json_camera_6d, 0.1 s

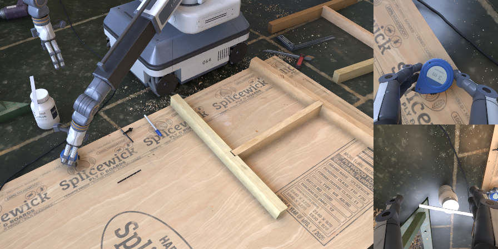R -530 -271 1513, 0 71 71, 59 57 -57, 126, tips 0 -75 146, 12 74 147, -12 74 147. L -436 114 1425, -41 72 55, -2 -61 79, 58, tips 0 40 145, 12 -32 146, -12 -38 146. Camera 1139, 0 -71 -70
{"right": {"position": [-0.530, -0.271, 1.513], "rotation": [0.810, -0.416, 0.414, 0.587, 0.571, -0.574], "gripper": 0.126, "thumb": [0.000, -0.075, 0.146], "index": [0.012, 0.074, 0.147], "middle": [-0.012, 0.074, 0.147]}, "left": {"position": [-0.436, 0.114, 1.425], "rotation": [-0.912, -0.313, -0.265, -0.019, -0.614, 0.789], "gripper": 0.058, "thumb": [0.000, 0.040, 0.145], "index": [0.012, -0.032, 0.146], "middle": [-0.012, -0.038, 0.146]}}

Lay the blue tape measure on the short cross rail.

{"right": {"position": [-0.530, -0.271, 1.513], "rotation": [0.810, -0.415, 0.415, 0.587, 0.571, -0.574], "gripper": 0.126, "thumb": [0.000, -0.075, 0.146], "index": [0.012, 0.074, 0.147], "middle": [-0.012, 0.074, 0.147]}, "left": {"position": [-0.430, 0.081, 1.394], "rotation": [-0.912, -0.318, -0.260, -0.010, -0.615, 0.789], "gripper": 0.043, "thumb": [0.000, 0.018, 0.140], "index": [0.012, -0.012, 0.141], "middle": [-0.012, -0.023, 0.144]}}
